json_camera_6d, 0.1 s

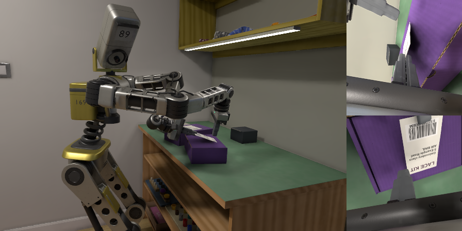R 195 83 1150, -15 90 41, -7 -42 91, 0. L 101 86 1198, 91 28 30, -33 93 14, 0. Base. Camera 400, 2 -99 -17
{"right": {"position": [0.195, 0.083, 1.150], "rotation": [-0.987, -0.105, -0.125, -0.070, -0.418, 0.906], "gripper": 0.000}, "left": {"position": [0.101, 0.086, 1.198], "rotation": [0.246, 0.224, -0.943, -0.329, 0.934, 0.136], "gripper": 0.000}, "base": [0.000, 0.000, 0.000]}

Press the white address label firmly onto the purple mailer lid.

{"right": {"position": [0.194, 0.093, 1.179], "rotation": [-0.986, -0.103, -0.132, -0.077, -0.419, 0.905], "gripper": 0.000}, "left": {"position": [0.098, 0.100, 1.201], "rotation": [0.245, 0.224, -0.943, -0.330, 0.934, 0.136], "gripper": 0.000}, "base": [0.000, 0.000, 0.000]}
